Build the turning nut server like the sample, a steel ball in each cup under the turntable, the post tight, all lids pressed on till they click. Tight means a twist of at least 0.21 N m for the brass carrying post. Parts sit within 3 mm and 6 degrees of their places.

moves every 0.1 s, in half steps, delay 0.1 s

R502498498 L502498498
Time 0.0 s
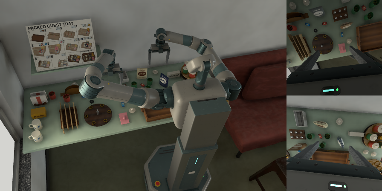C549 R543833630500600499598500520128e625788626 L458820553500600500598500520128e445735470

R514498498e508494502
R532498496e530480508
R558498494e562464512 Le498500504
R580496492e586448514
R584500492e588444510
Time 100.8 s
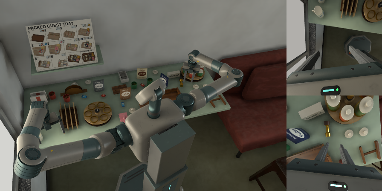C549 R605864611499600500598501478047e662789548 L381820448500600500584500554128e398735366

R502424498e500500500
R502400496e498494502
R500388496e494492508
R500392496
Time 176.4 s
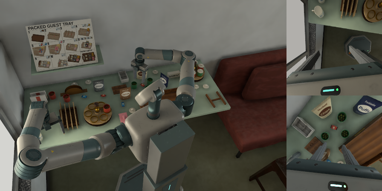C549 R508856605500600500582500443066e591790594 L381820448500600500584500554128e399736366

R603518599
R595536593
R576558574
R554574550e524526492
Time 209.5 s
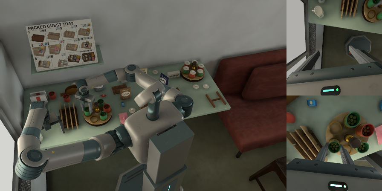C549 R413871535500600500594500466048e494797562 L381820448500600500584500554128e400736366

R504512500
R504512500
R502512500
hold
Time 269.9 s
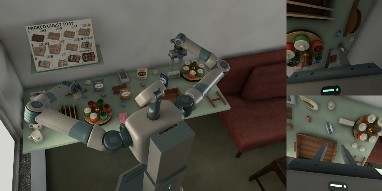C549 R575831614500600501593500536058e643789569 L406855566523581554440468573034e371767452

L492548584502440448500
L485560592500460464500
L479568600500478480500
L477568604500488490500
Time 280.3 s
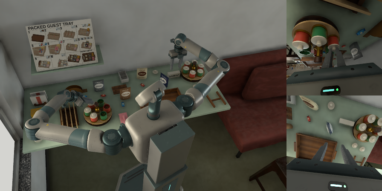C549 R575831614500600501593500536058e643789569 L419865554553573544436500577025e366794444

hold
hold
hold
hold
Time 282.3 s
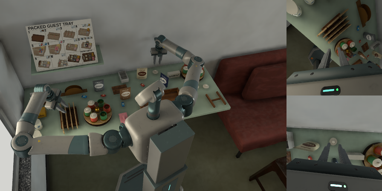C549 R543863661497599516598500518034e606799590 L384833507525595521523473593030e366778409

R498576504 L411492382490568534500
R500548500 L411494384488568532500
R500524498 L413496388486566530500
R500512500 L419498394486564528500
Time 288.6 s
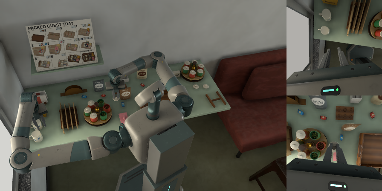C549 R462851552498598518598499517015e534790588 L357832474500600500584500554030e370782391

R407506403
R426522420
R448536444 L504498500
R472538470
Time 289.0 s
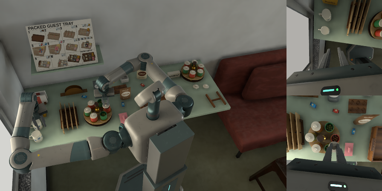C549 R446852536498598518598499517015e513786578 L356832473500600501584500554030e370782391

R488532486
R500524496
R502520498
R502518500
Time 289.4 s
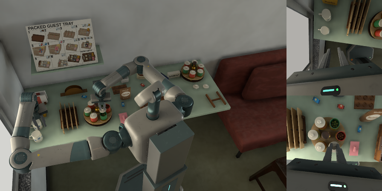C549 R442859532497598517598500517015e509790575 L357832474500600500584500554030e370782391

R502516500
R502512500
R504508500
hold
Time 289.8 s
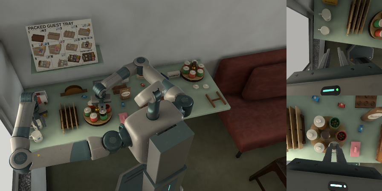C549 R442862532497598518598500518015e509792575 L357832473500600501584500554030e370782391

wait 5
R504498500
hold
hold
R504500498
R504502494
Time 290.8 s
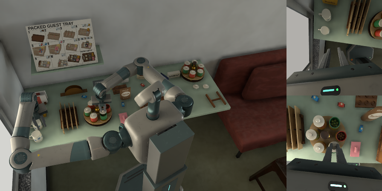C549 R442862532497598517598500518015e509792575 L357832473500600501584500554030e370782391

R504504490
R504504488
R504506486
R504508488
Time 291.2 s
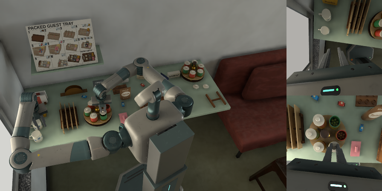C549 R443863531497598518598500518015e509793575 L357832473500600501584500554030e370782391

R504510492
R502512498
R502512500
R502512500
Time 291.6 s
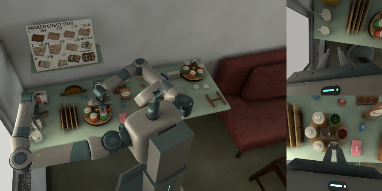C549 R443865530497598518598500518015e508794574 L357832473500600501584500554030e370782391

R502512498
R504514498
R504518500
R504522500
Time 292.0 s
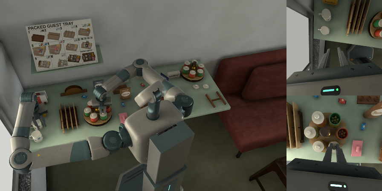C549 R442866530497598518598500517016e508795574 L357832473500600501584500554030e370782391

R502498500500500500500
hold
hold
R504500500
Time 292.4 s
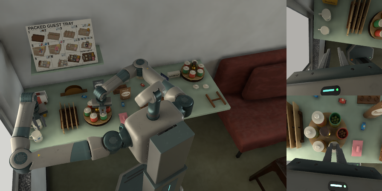C549 R442866530496598518598500517016e508795574 L357832473500600501584500554030e370782391

hold
hold
hold
R504500502500500500514
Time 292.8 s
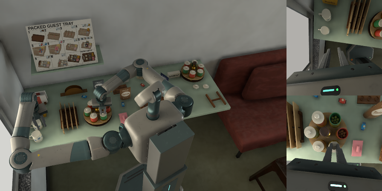C549 R443866530496598518598500518015e508795574 L357832473500600501584500554030e370782391

hold
hold
hold
hold
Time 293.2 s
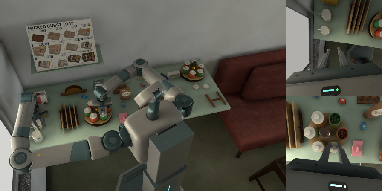C549 R443867530497598518598500518029e509795574 L357832473500600501584500554030e370782391

hold
R502476498
R506458500
R524450510
R548460522498502500500
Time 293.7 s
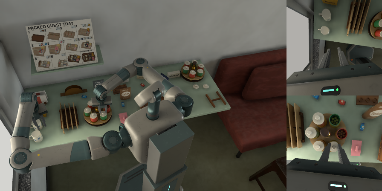C549 R443863530497598518598500518029e509793574 L357832474500600501584500554030e370782391

R580476540498504500500
R606490551496508500500
R624498561496508500500
R632500563496508500500
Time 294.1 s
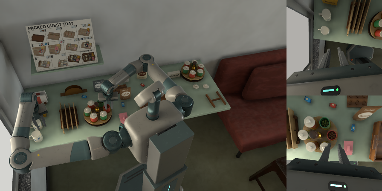C549 R456859536496599516599501515029e519790581 L357832474500600501584500554030e370782391

R634500563496508498500
R634500563496508498500
R634500563496508498500
R634500565496508498504
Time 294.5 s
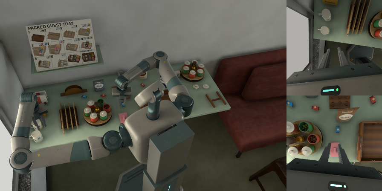C549 R478859547497599514599502511029e542791591 L357832473500600501584500554030e370782391

R634500565496508498500
R634500565496510500500
R634500563496508500500e674496501
R634498563496508500500
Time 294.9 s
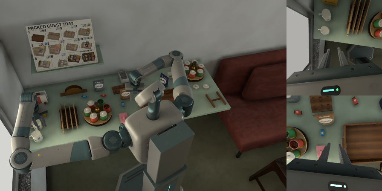C549 R500859558497599512600502506033e570793596 L357832474500600501584500554030e370782391

R634498565496508498500
R632500565496508498500
R632500565498508498500
R632500563498508498500
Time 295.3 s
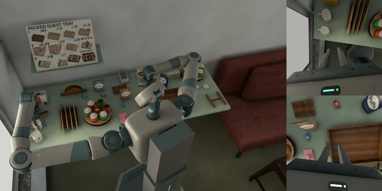C549 R523859569498600510600502501033e600792592 L357832473500600501584500554030e370782391

R634498563498508498500
R634500563496510500500
R634500565496510500500e638494415
R632500565496508500500e624492413
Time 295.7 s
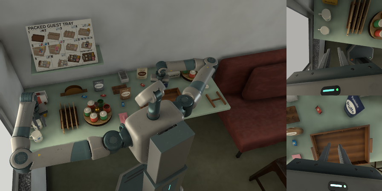C549 R548859580498600507600502496033e634793576 L357832474500600501584500554030e370782391

R632498565498508498500
R632500563498508498500
R632500563498508498500
R632500563498508498500
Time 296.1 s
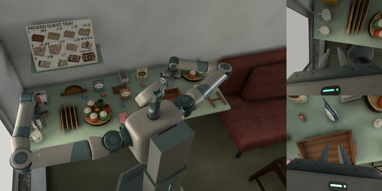C549 R567859590498600505600502492033e648792565 L357832474500600501584500554030e370782391

R632500563498508498500
R632498565498508498500
R632500565498508498500
R632504563498508498500
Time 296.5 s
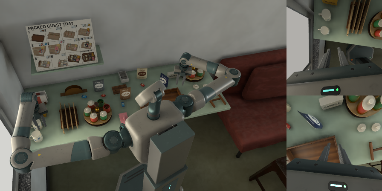C549 R589860601499600503599502487033e659791552 L357832474500600501584500554030e370782391

R632510561498508498500
R630518563498508498500
R626530561498508498500
R618546559498508498500e504508494 Le498500502
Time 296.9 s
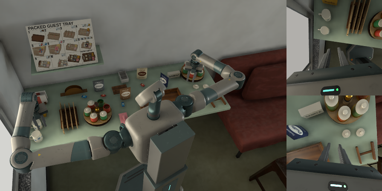C549 R614862613499600501598501482033e665790543 L357832474500600501584500554030e370782391

R594566545
R568578534500506498500
R536570518
R516552508
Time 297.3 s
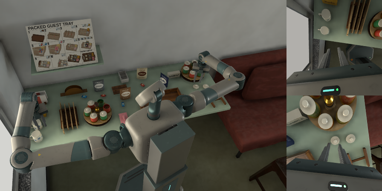C549 R628874619499600499598501479033e664792544 L357832474500600500584500554030e370782391

R502530500
R500514498
hold
hold
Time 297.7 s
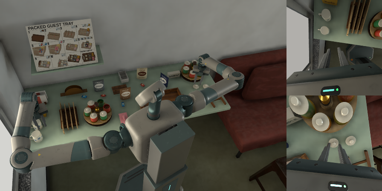C549 R628878619500600500598500478033e664792545 L357832474500600500584500554030e370782391

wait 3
R498498498
hold
R498498498
hold
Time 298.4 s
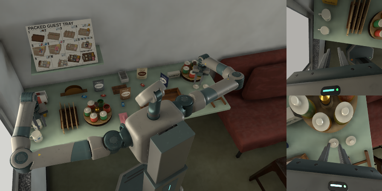C549 R628878619500600500598500478033e664792545 L357832474500600500584500554030e370782391

hold
R496514498
R494528500
R494540500
R496540500
